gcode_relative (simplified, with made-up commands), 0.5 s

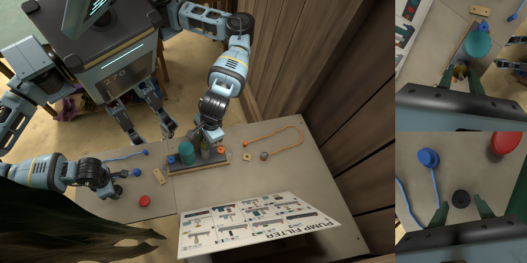R 402 -312 34, 0 -1 -100, 96 -27 1, 60. L 533 46 156, -3 -21 -98, -99 17 -1, 33. Base. Camera 813 -169 889, -40 27 -87, 65 76 -6

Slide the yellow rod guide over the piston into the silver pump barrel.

T2 G91 G1 X-1.2 Y-2.1 Z-4.5 A3.0 B-0.5 C0.0 S24.0
